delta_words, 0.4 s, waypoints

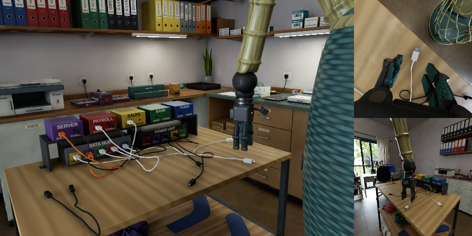R 241 324 962, 1 100 -1, -50 0 -86, 58. Base. Camera 398, -1 23 97, 100 2 0

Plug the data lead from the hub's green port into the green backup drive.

R down 28 ccw 1 close 26 B500500500
